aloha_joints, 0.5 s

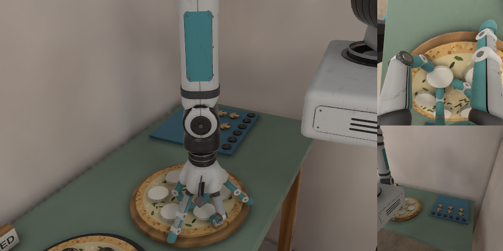R joints -28 50 129 3 1 57, 361 159 25, 0 0 -100, 84 -55 0, 48, tips 0 -33 134, 106 -34 135, 19 26 133, -18 25 133, -106 -35 135. Torso joints 859. Base. Camera 107 694 574, 41 -78 -47, -89 -44 -5
[-0.483, 0.880, 2.252, 0.059, 0.011, 1.003, 0.30, 0.000, -0.033, 0.134, 0.106, -0.034, 0.135, 0.019, 0.026, 0.133, -0.018, 0.025, 0.133, -0.106, -0.035, 0.135, 0.859, 0.000, 0.000, 0.000]

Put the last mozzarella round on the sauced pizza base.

[-0.469, 0.804, 2.291, 0.016, 0.048, 1.101, 0.40, 0.000, -0.039, 0.141, 0.113, -0.037, 0.129, 0.024, 0.032, 0.142, -0.023, 0.032, 0.142, -0.113, -0.036, 0.129, 0.859, 0.000, 0.000, 0.000]
